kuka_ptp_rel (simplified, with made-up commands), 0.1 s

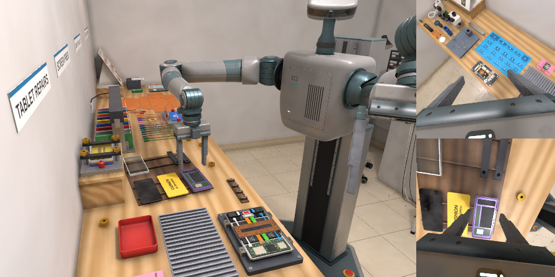R joints 87 46 -95 124 -96 85 0, 493 -199 814, 0 0 -100, -98 19 0, 83. L joints -13 122 19 108 -84 70 -117, 576 540 1103, 41 25 -88, 52 -85 0, 128. Torso joints 609. Base. Camera 1042 697 1361, -53 -76 -39, -82 57 1

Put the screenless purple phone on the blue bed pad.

R: PTP_REL {A1 -0.40, A2 -0.18, A3 -0.20, A4 -0.11, A5 -0.49, A6 -0.24, A7 0.12}
